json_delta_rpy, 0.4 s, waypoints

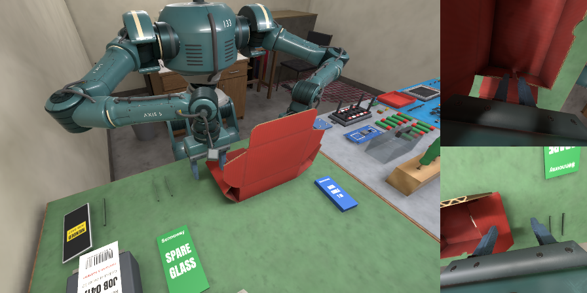R 426 -146 913, 0 0 -100, 1 -100 0, 70. L 420 143 875, 1 -9 -100, -100 -1 -1, 20. Base. Camera 797 -278 1330, -70 32 -64, 42 91 -1

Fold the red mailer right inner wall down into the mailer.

{"right": {"position": {"x": 1.0, "y": 14.4, "z": -12.1}, "rotation": {"roll": 18.0, "pitch": 0.2, "yaw": 0.1}, "grip": 0.59}, "left": {"position": {"x": -0.2, "y": 0.1, "z": -7.9}, "rotation": {"roll": 0.2, "pitch": 0.4, "yaw": 0.0}, "grip": 0.20}, "base": {"forward": 0.1, "left": 0.1, "turn_left": 0.0}}
